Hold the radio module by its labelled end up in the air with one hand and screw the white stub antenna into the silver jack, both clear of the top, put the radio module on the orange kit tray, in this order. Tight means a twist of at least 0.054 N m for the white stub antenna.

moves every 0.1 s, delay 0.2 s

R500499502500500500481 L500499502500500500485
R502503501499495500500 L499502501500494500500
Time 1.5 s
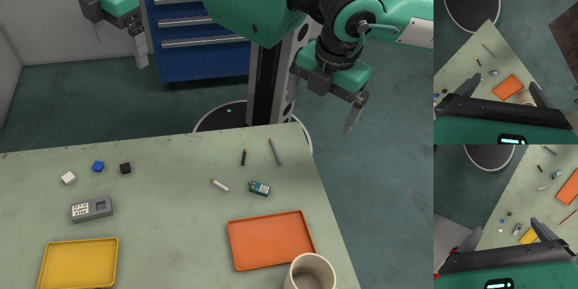C551 R447600392499600500574501433110e410560476 L540619367500600499575499434110e628590383

R506510499499487500462 L496508500500486500475e497505496
R511519496498479500500 L493516498500477500500e496506495
R516527493498473499460 L490523496500469500485e494505494
R520533492498470499467 L488528495500465500500e492504493
R523537491497469500466 L486532495500463500485
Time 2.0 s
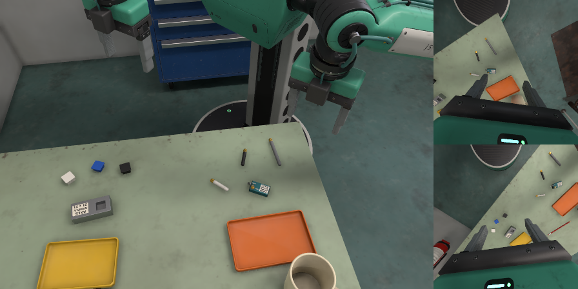C551 R452608389500600498590499457067e409565473 L538626365500600500592499461065e626592382

R524538490496469500500 L485533495500463500500
R524539490497468499500 L485533495500464500500
R523540491497468499500e507526483 L485534495500464500500
R523540491497469499500 L486534495499464500500e488507490
R523539491497469500500 L486534495499464501500e488509490
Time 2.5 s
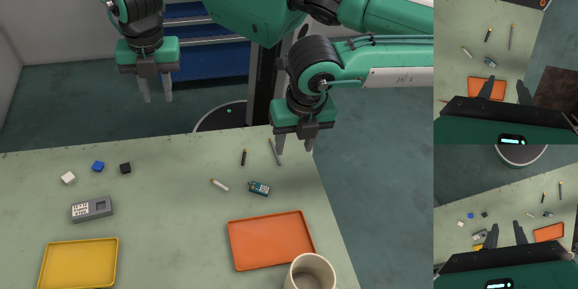C551 R464629384503600495599497514033e411579464 L530644362501600500596499527050e621592377

R522540491497469500500 L486535495500464501500
R519539492497469499500 L487532495500463500500
R514534494497469499500 L490527497500463500500
R510526497497472499500 L492520498499467500500
R507518499497477500500e504514495 L495514499499474500500e494508495
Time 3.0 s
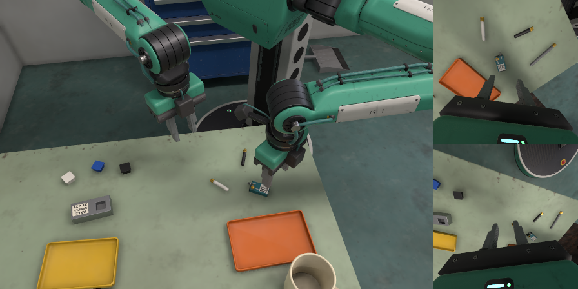C551 R474650378508599494575498566033e415594457 L523662359501600501558499581050e614594372

R504510500498484500500e503507497 L498508500500483501500e498507498
L500503501500492501500
hold
hold
hold
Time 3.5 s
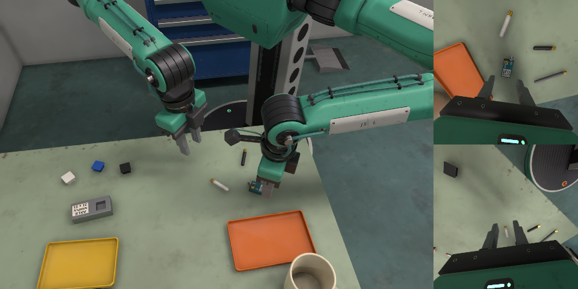C551 R477655378510599494557500582033e416597456 L522667358500600500534500594050e613596371

R500499501
hold
R500498502 L500497502
R500498503
hold
L500499502
hold
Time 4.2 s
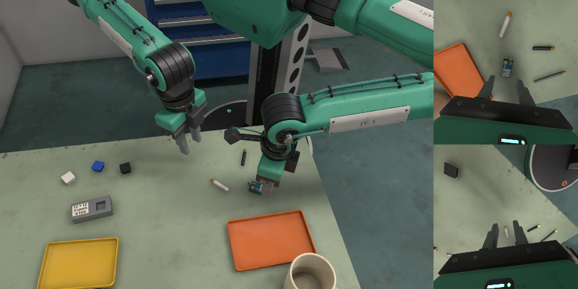C551 R476655378510599493557500582033e416597457 L522666358500600500534500594050e613596371

L500501502500500500492
L498506502
L497512503
L497516502
L498515502
L500511502
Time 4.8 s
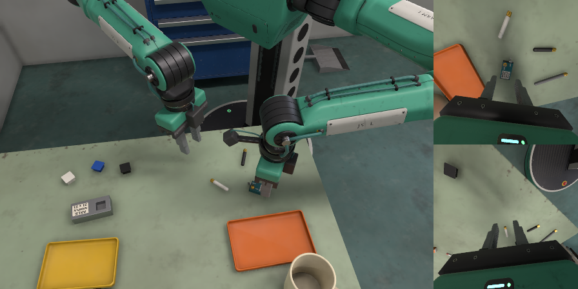C551 R476655378510599493557500582033e416597457 L521670359500600500534500594042e611597370

L500506502
L500502501
L500500501
hold
L500499501500500500460
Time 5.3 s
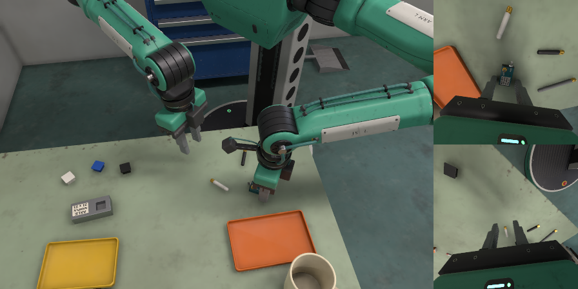C551 R477655378510599493557500582033e416597457 L521675359500600500534500594042e611598370

hold
hold
L500499502
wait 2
L500498501
L500492501
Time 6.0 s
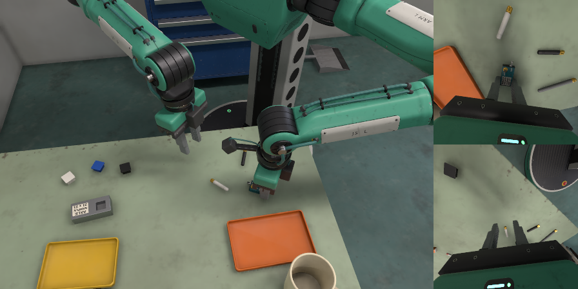C551 R476655378510599493557500582033e416597457 L521675359500600500534500594024e611598370

R500499501 L500484501499501501500
R502500499 L498476499498505505500
R505500497 L496470496498510510500
R508501495 L494466493497515516500
R510502493 L491463492496518520500
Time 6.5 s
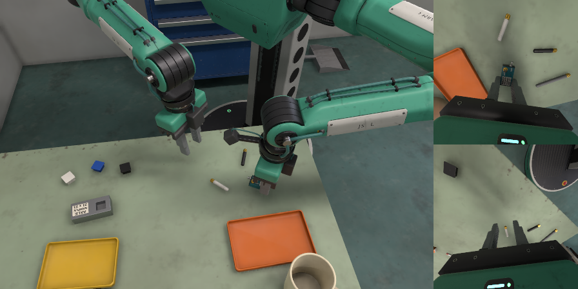C551 R477655377510599494557500582033e417598456 L520666358493600499541504591024e615598373

R513503491 L488461491495520521500
R513504490 L486461490495520521500
R513505490 L484461490495520522500
R512506490 L484460491496520522500
R512507490 L483458491496520522500
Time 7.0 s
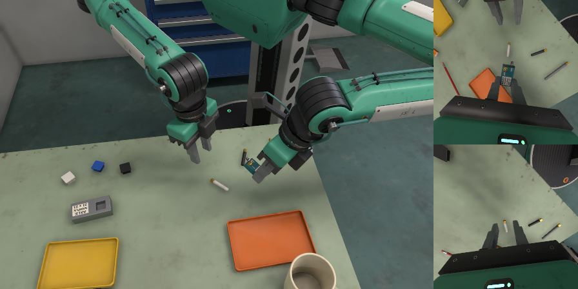C551 R484658372510599494557499582033e424600451 L513646352456590500564531570024e626603380

R512508490 L483457492495520522500
R511509491 L483457493495520522500e497494499
R510511493 L483457494495520521500
R507511496 L483459496495520521500
R504511497 L484466498496520521500
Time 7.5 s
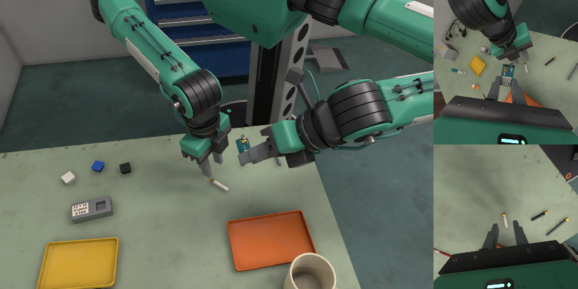C551 R490663366510599494557499582033e433604447 L505624347427567516566563541024e627601380

R503508499e507504497 L487473499496517519500
R502505500e506500498 L491481500497513515500
R501501501e504501499 L496489502498508508500e493499495
L499496502499503503500
hold
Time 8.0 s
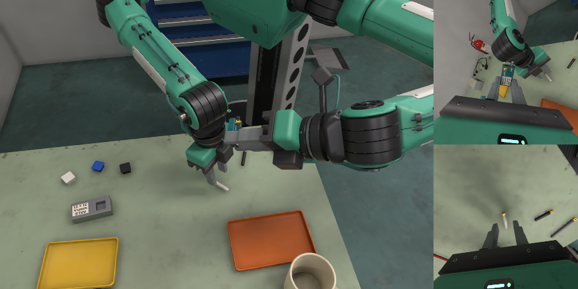C551 R492667365510599494557500582033e435605446 L499612346418546534554582520024e622601377

hold
hold
hold
R500505502500500500492
R499511503
R499515503
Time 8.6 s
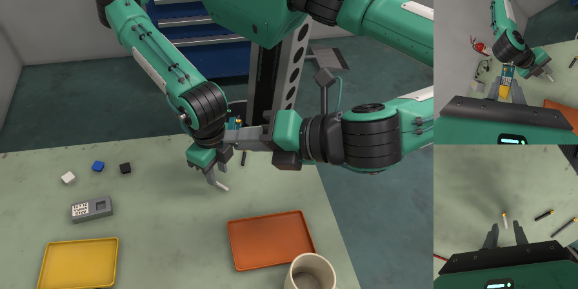C551 R491668365510599493557500582025e435606446 L499612346418546534554582519024e622600377

R499514502
R500510502
R500505502
R500502501
R500500501
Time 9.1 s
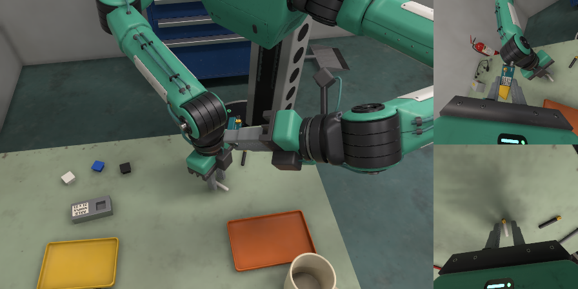C551 R491674365510599494557500582025e435610446 L499612346418546534554582519024e622600377

hold
R500498502500500500475
hold
hold
hold
